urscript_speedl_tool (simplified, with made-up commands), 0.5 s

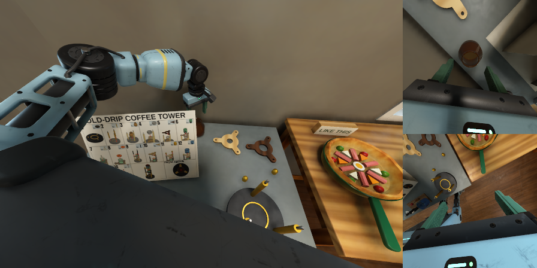R 431 87 28, 0 100 0, 94 0 -34, 110. L -20 455 487, 0 100 0, -84 0 -55, 72. Base. Head 20 52. Camera 1355, 0 78 62, 100 0 0

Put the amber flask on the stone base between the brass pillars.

right: speedl(in_tool([0.000, 0.000, 0.000, 0.00, 0.00, 0.00]), a=5)
right: rq_move(0)
left: speedl(in_tool([-0.006, 0.003, 0.034, 0.00, 0.00, 0.00]), a=5)
left: rq_move(88)
set_base([0.000, 0.000, 0.000])
set_head([0.00, 0.00])
